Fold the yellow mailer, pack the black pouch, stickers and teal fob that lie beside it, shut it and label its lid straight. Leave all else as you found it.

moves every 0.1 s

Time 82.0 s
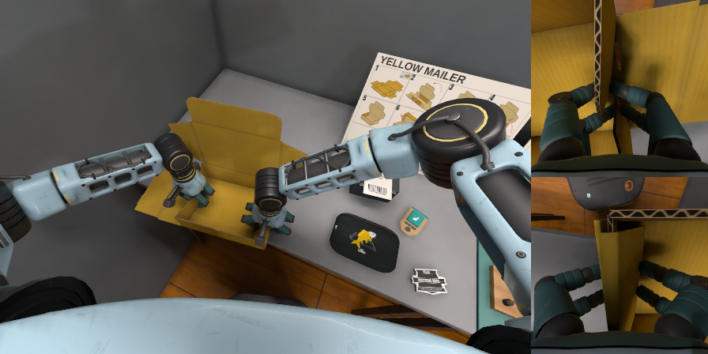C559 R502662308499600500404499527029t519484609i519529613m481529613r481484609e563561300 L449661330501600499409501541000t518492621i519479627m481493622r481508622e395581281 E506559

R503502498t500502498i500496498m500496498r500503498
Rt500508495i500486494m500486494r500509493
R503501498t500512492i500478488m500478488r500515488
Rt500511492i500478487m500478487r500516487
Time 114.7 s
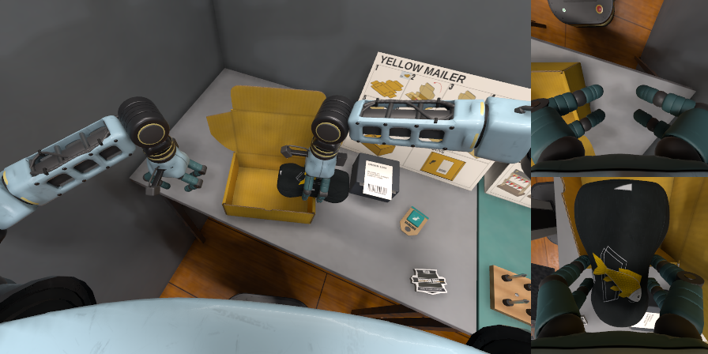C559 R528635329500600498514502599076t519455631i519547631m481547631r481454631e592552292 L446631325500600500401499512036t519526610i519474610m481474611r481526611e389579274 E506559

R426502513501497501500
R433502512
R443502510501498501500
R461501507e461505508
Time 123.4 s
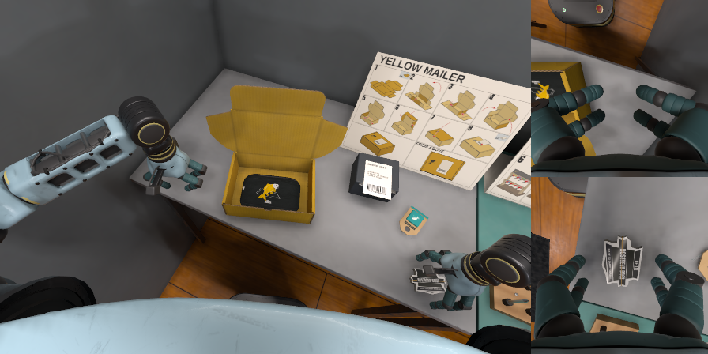C559 R604659271500600498503502600091t519447631i519555632m481555632r481445632e627551223 L446631325500600500401499512036t519526610i519474610m481474611r481526611e389580274 E506559

Ri500497499m500497499r500503499
Rm500497499r500503499
Ri500499500m500499500r500501500
Rt500506500i500492501m500492501r500507501
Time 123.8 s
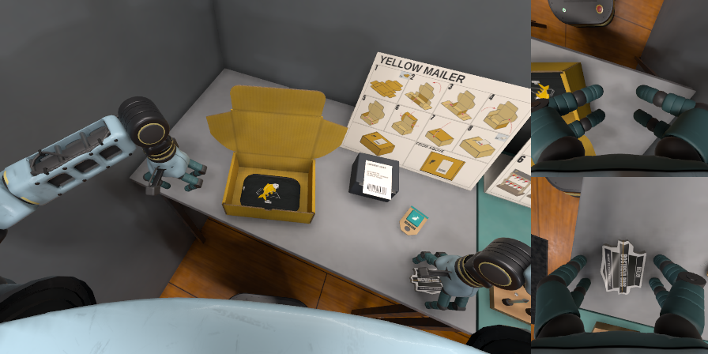C559 R604662271500600498503502600088t519449631i519553631m481552631r481448631e627551225 L446631325500600500401500512036t519526610i519474610m481474611r481526611e389580274 E506559

Rt500508500i500488501m500488501r500511501
Rt500508500
Rt500510500i500484500m500484500r500514500
Rt500511499i500483499m500483499r500514499
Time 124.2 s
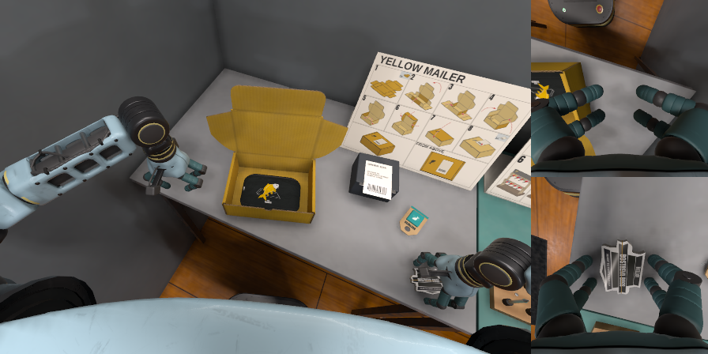C559 R604662272500600499503501600069t519458631i519544632m481543632r481459632e627551225 L446631325500600500401500512036t519526610i519474610m481474611r481526611e389580274 E506559

Rt500511499i500483499m500483499r500514498
Rt500512498i500483497m500483497r500514497
Rt500512498i500484497m500483497r500515497
hold
Rt500510499
hold
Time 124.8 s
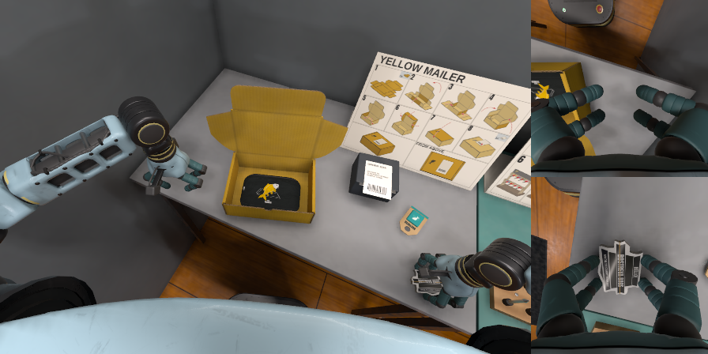C559 R604662272500600499503501600052t519467630i519535631m481535631r481467631e627551225 L446631325500600500401500512036t519526610i519474610m481474611r481526611e389580274 E506559

hold
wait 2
R500488498
R500474498
R500455500
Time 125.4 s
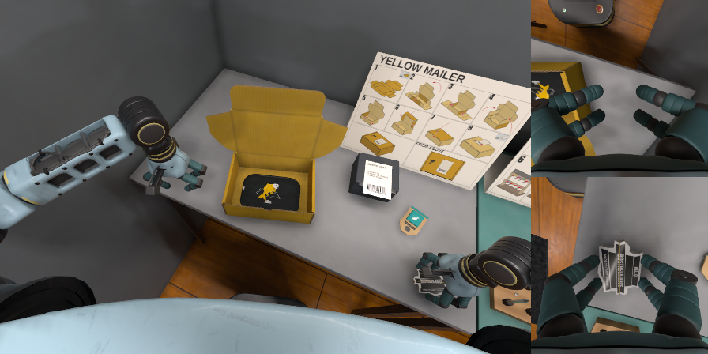C559 R604658271500600498503502600052t519467631i519535631m481535631r481467631e627550223 L446631325500600500401499512036t519526610i519474610m481474611r481526611e389580274 E506559

R498442500
R493436507
R486438515500501500500
R475452529
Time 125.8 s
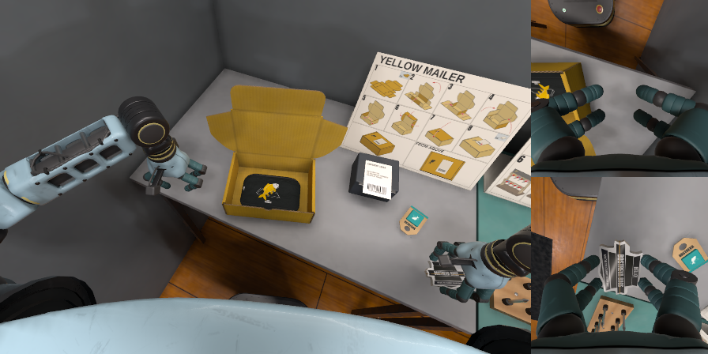C559 R602642273500600499503501600052t519467631i519535631m481535631r481467631e625547213 L446631325500600500401500512036t519526610i519474610m481474611r481526611e389580275 E506559

R465469541
R457484550500502500500
R454492554
R452496555500502500500
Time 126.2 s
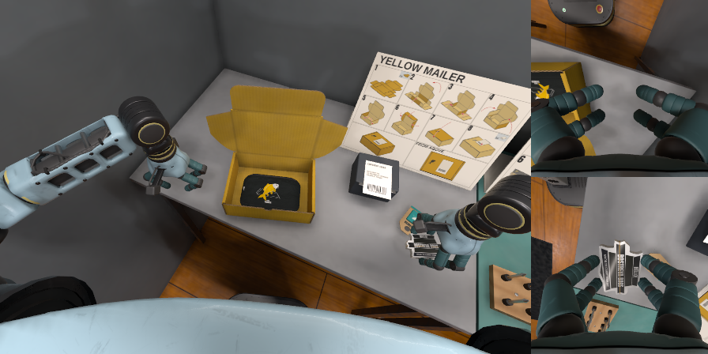C559 R589634289500600498505502600052t519467631i519535631m481535631r481467631e627550227 L446631325499600500401499512036t519526610i519474610m481474611r481526611e389580274 E506559

R451497555500502500500e495511580
R451498555e487507581
R451498555501502500500e481505577
R450498554
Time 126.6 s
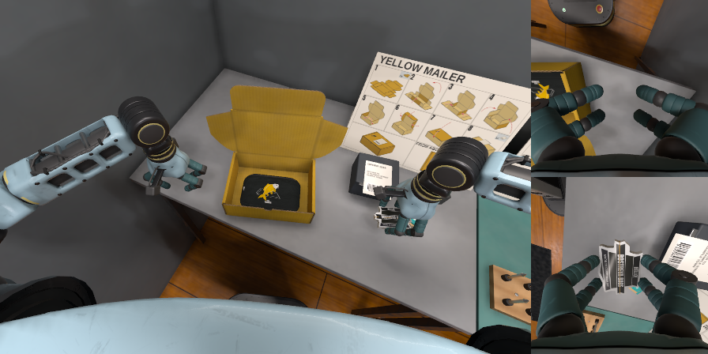C559 R575634306500600498507502600052t519467631i519535631m481535631r481467631e625553252 L446631325499600500401499512036t519526610i519474610m481474611r481526611e389579274 E506559

R448499551501502501500
R444499546
R439500539501502501500
R434500531
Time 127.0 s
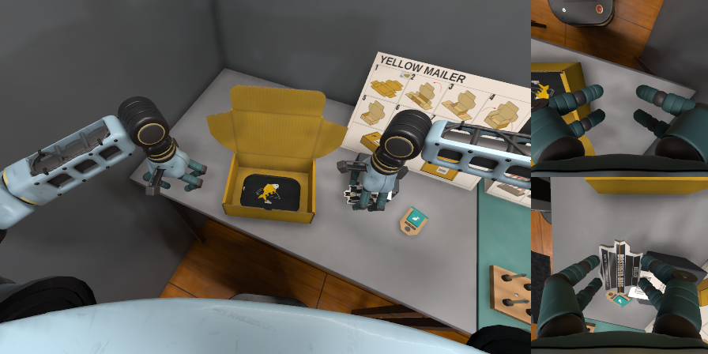C559 R558634320500600497509503600052t519467631i519535631m481535631r481467631e615555271 L446631325499600500401499512036t519526610i519474610m481474611r481526611e389579274 E506559

R431501524e454507550
R429501518
R428501515
R428501514
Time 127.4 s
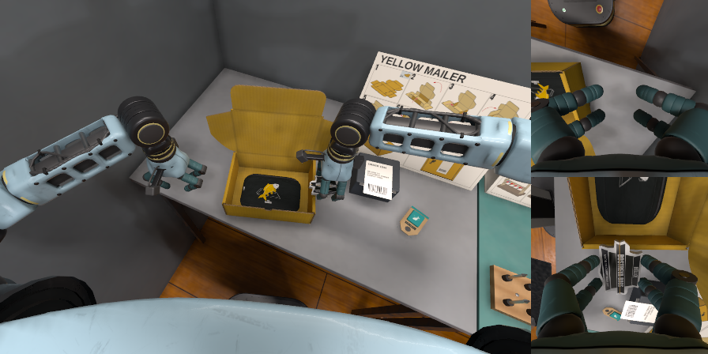C559 R539634325500600498509502600052t519467631i519535631m481535631r481467631e600557286 L446631325500600500401499512036t519526610i519474610m481474611r481526611e389579274 E506559

R428501513501501501500
R428501513
R428502512e436508524
R428502512e432506520
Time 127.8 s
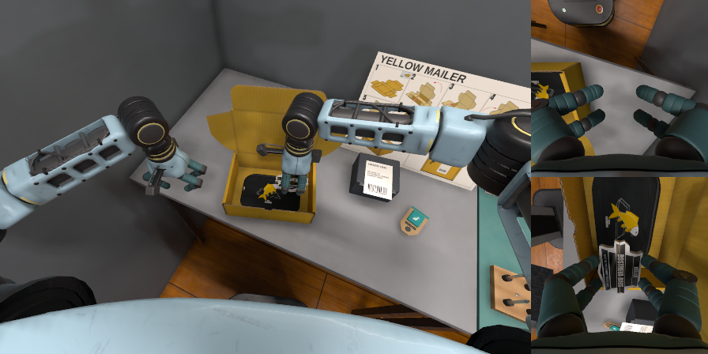C559 R514635330500600498510502599052t519467631i519535631m481535631r481467631e582560296 L446631325500600500401499512036t519526610i519474610m481474611r481526611e389579274 E506559

R430502512
R438501511
R449501509
R467500505
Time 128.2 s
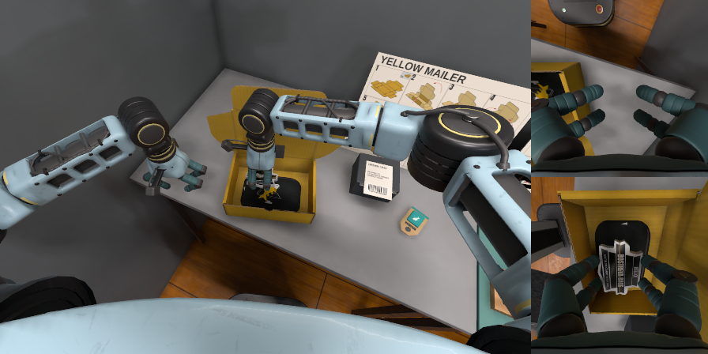C559 R497635333500600498510502599052t519467631i519535631m481535631r481467631e563562299 L446631325500600500401500512036t519526610i519474610m481474611r481526611e389579274 E506559

hold
hold
hold
hold
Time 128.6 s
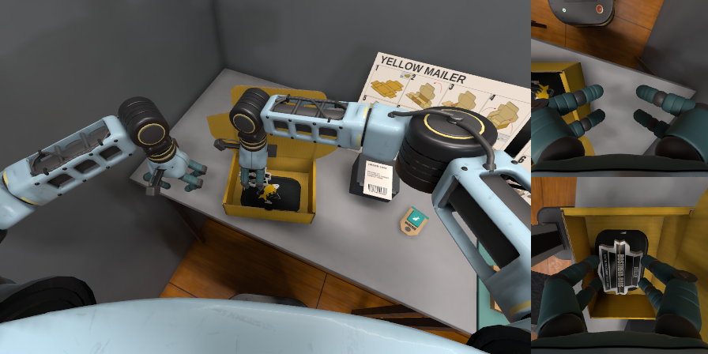C559 R493636334500600498510502599052t519467631i519535631m481535631r481467631e558563299 L446631325500600500401500512036t519526610i519474610m481474611r481526611e389580274 E506559

hold
R501500499500501500500
hold
R501507500
R501521502
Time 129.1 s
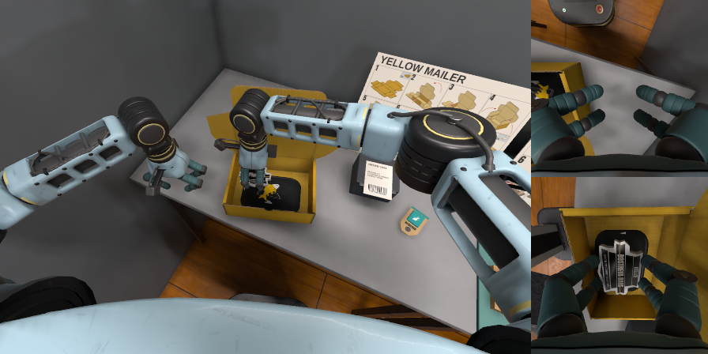C559 R493636334500600498511502599052t519467631i519535631m481535631r481467631e558563299 L446631325500600500401500512036t519526610i519474610m481474611r481526611e389579274 E506559

R502536503
R502546503
R502546501
R501539499
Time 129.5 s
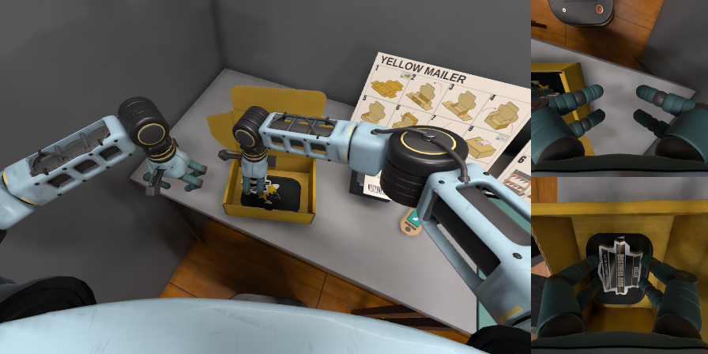C559 R493650336500600498511502599052t519467631i519535631m481535631r481467631e555569297 L446631325500600500401500512036t519526610i519474610m481474611r481526611e389579274 E506559

R501527499
R501515498
hold
R501502499
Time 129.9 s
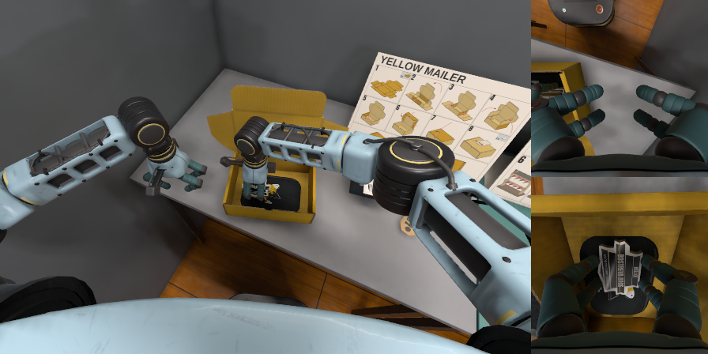C559 R493655336500600498511502599052t519467631i519535631m481535631r481467631e552573296 L446631325500600500401500512036t519526610i519474610m481474611r481526611e389579274 E506559

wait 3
Rt500505499i500492499m500492499r500507499
Rt500501500i500501500m500501500r500501500
Rt500498500i500502500m500502500r500498500
Rt500496500i500504500m500504500r500496500
Rt500490500i500508500m500508500r500490500
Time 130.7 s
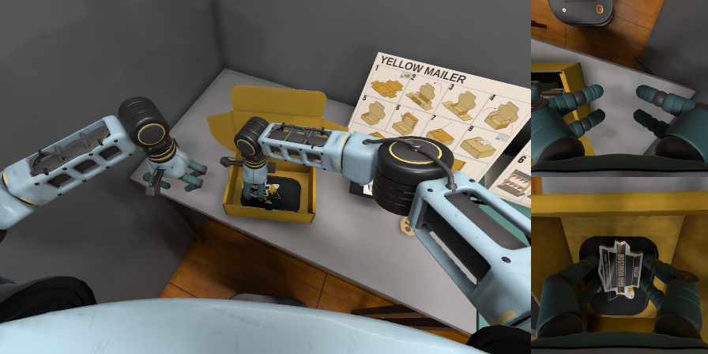C559 R493655336500600498511502599057t519465631i519538631m481538631r481465631e552573295 L446631325500600500401500512036t519526610i519474610m481474611r481526611e389579274 E506559

Rt500491500r500490500
Ri500505500m500505500r500493500
Rt500498500i500501500r500497500
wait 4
R502499498
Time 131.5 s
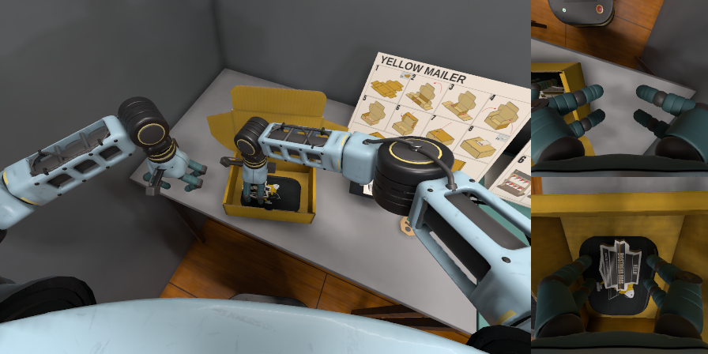C559 R493655336500600498511502599072t519456631i519544631m481544631r481456631e552573295 L446631325500600500401500512036t519526610i519474610m481474611r481526611e389579274 E506559

hold
hold
hold
hold
R501486499e503490504
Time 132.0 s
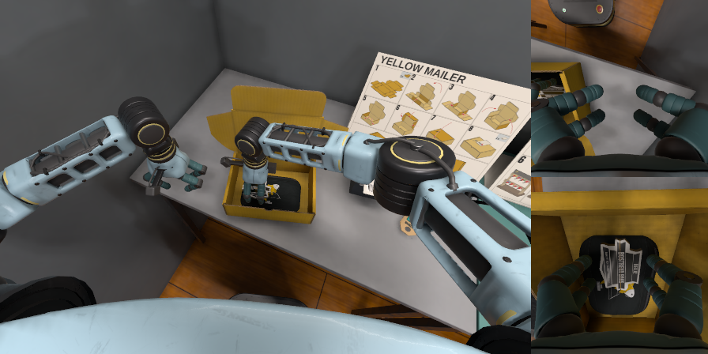C559 R493655335500600498511502599072t519456631i519544631m481544631r481456631e553573296 L446631325500600500401500512036t519526610i519474610m481474611r481526611e389579274 E506559

R502472498
R503453496500498500500
R508443493500496500500
R523449490500487500500
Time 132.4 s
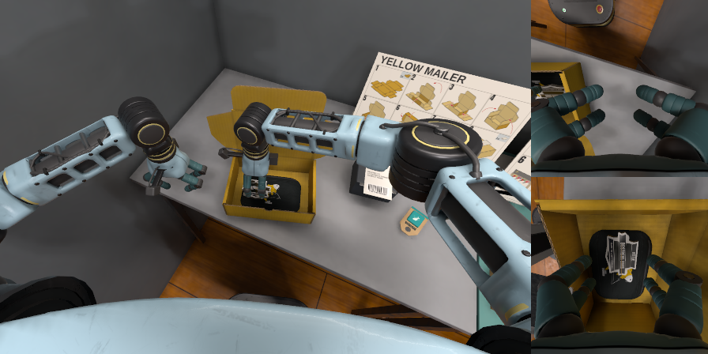C559 R494644335499600499510501600072t519456631i519544631m481544631r481456631e557567298 L446631325500600500401500512036t519526610i519474610m481474611r481526611e389579274 E506559

R541462487500477500500e549477503
R556478486500469500500e558482497
R565489485499465499500e560485492
R568495485499463499500e559487487
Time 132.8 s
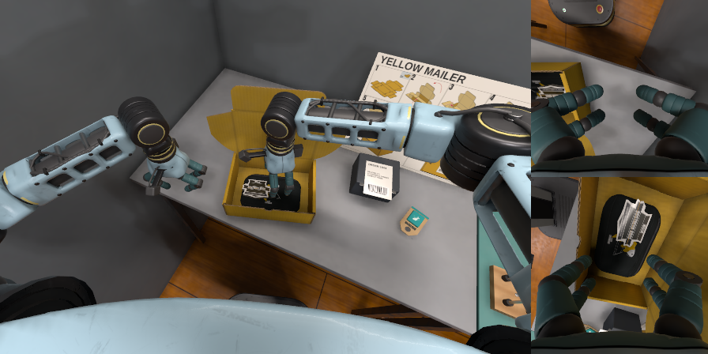C559 R507635332500600499483501599072t519456631i519544631m481544631r481456631e574561298 L446631325500600500401500512036t519526610i519474610m481474611r481526611e389579274 E506559

R568497485499462499500
R568498486499462499500
R568498486499462500500
R568499486499462499500
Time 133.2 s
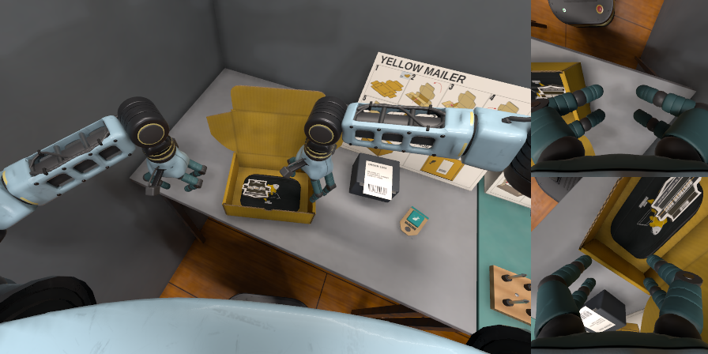C559 R530634327500600499442501582072t519456631i519544631m481544631r481456631e591557292 L446631325500600500401500512036t519526610i519474610m481474611r481526611e389579274 E506559

R569499485499462499500
R570499485500463499500
R572500485500465500500e545489460
R574501485500471500500
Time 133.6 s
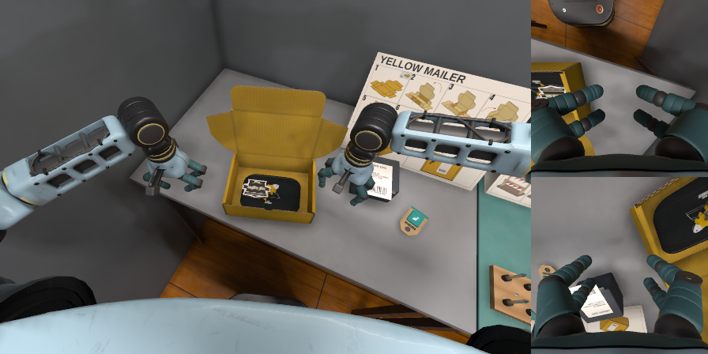C559 R551634323501600500416501554072t519456631i519544631m481544631r481456631e607555281 L446631325500600500401500512036t519526610i519474610m481474611r481526611e389579274 E506559

R576503484499480499500
R576506484499492499500
R577508484499503499500
R577511485500512499500
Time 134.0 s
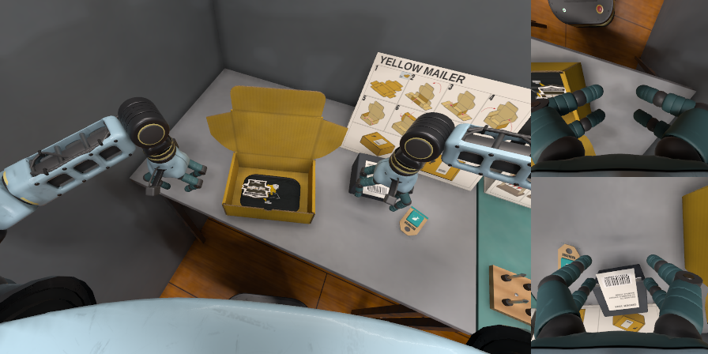C559 R574636319501600499411501546072t519456631i519544631m481544631r481456631e618553267 L446631325500600500401500512036t519526610i519474610m481474611r481526611e389579274 E506559

R577512485500518499500
R576512485500521499500
R575512486500523499500
R567511487500521500500
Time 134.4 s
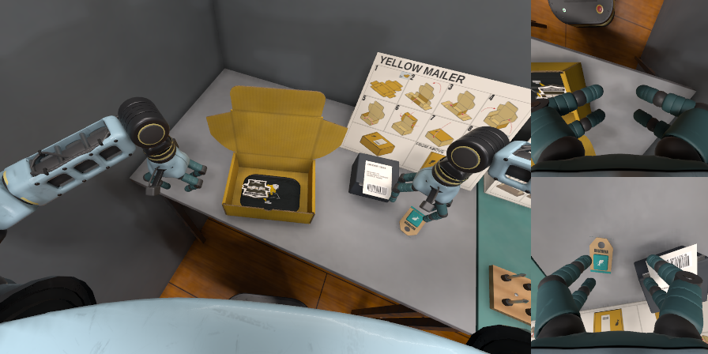C559 R597640315501600499423501564072t519456631i519544631m481544631r481456631e624553253 L446631325500600500401500512036t519526610i519474610m481474611r481526611e389580274 E506559

R556509489500517499500
R537505492500511499500
hold
hold
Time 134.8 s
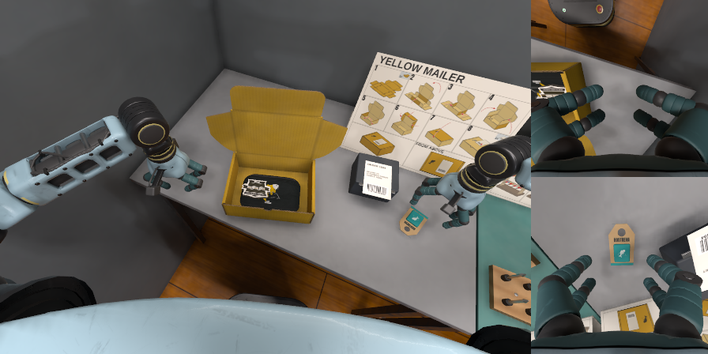C559 R609642313501600499431502573072t519456631i519544631m481544631r481456631e626553247 L446631325500600500401499512036t519526610i519474610m481474611r481526611e389580274 E506559

hold
hold
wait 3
R498500500
hold
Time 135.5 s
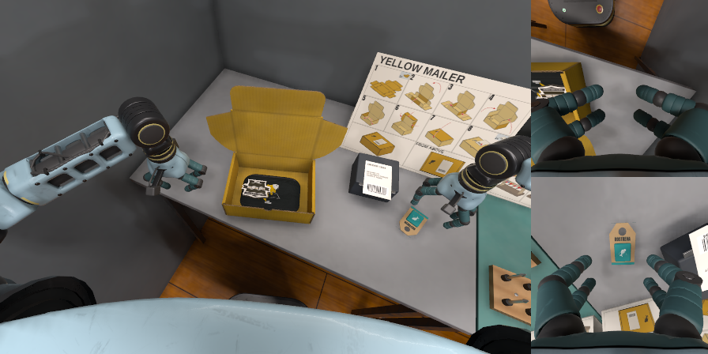C559 R609642313501600499432502573072t519456631i519544631m481544631r481456631e626553247 L446631325500600500401500512036t519526610i519474610m481474611r481526611e389580274 E506559

hold
hold
R499499499
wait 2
R499513499t500497500i500503500m500503500r500497500
R499529499500499500500e496505515
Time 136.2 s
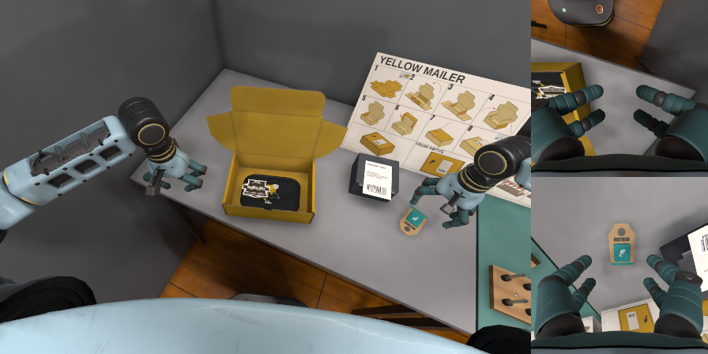C559 R609642313501600499432502573072t519456631i519544631m481544631r481456631e626553248 L446631325500600500401500512036t519526610i519474610m481474611r481526611e389580274 E506559

R499544499i500503500
R500550499
R500546499
R500537499
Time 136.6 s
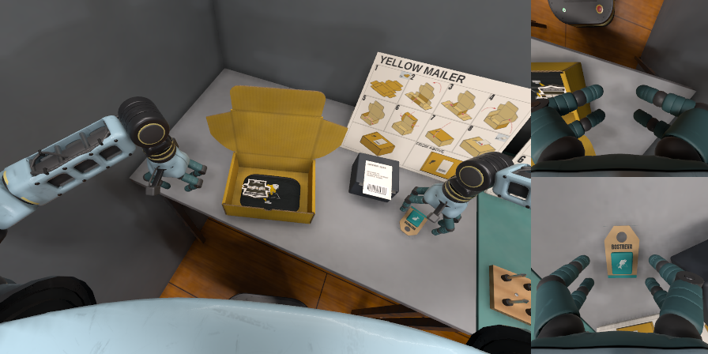C559 R609656313501600498431502572077t519453631i519547631m481547631r481453631e624557254 L446631325500600500401500512036t519526610i519474610m481474611r481526611e389580274 E506559

R500523499501499500500
hold
hold
hold
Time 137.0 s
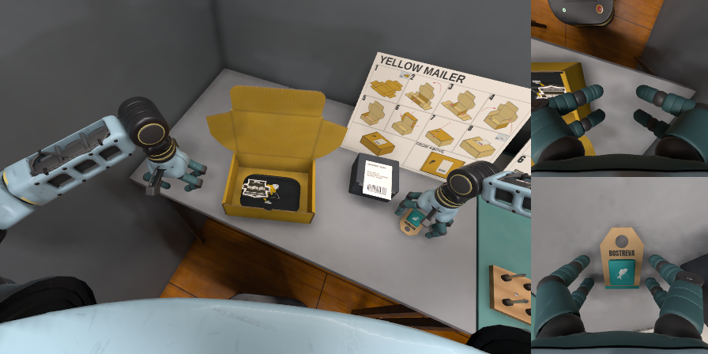C559 R609662313501600499431502572077t519453631i519547631m481547631r481453631e622559256 L446631325500600500401500512036t519526610i519474610m481474611r481526611e389579274 E506559

R499500499500500500500
Rm500501500
Rt500506500i500495500m500495500r500504500
hold
Rt500506500i500495500m500495500r500504500
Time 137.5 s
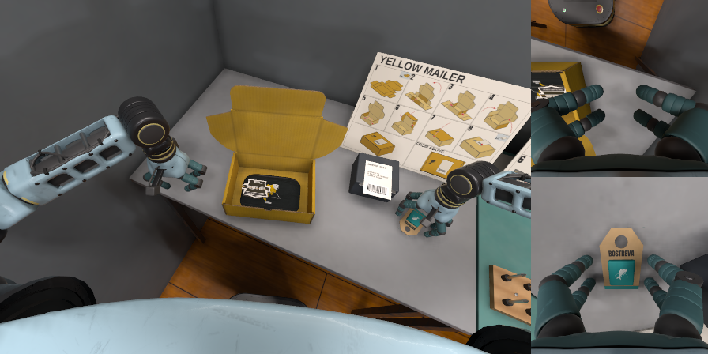C559 R609662313501600499431501572070t519458631i519544631m481544631r481456631e623559256 L446631325500600500401500512036t519526610i519474610m481474611r481526611e389580274 E506559

Rt500506500i500495500m500495500r500504500
Rt500506500i500495500m500495500r500504500
Rt500505500i500495500m500495500r500504499
Rt500505500i500495500m500495500r500505499
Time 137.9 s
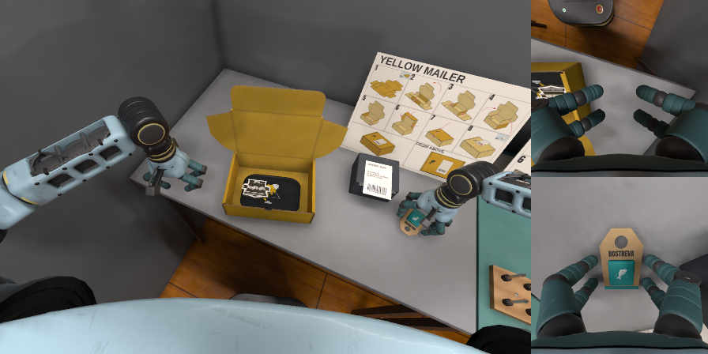C559 R609662313501600499431501572060t519464631i519541631m481541631r481460631e623559256 L446631325500600500401500512036t519526610i519474610m481474611r481526611e389580274 E506559

Rt500505500i500495500m500495500r500505500
Rt500505500i500495500m500495500r500505500
Rt500505500i500495500m500495500r500505500
Rt500505500i500495500m500495500r500505500
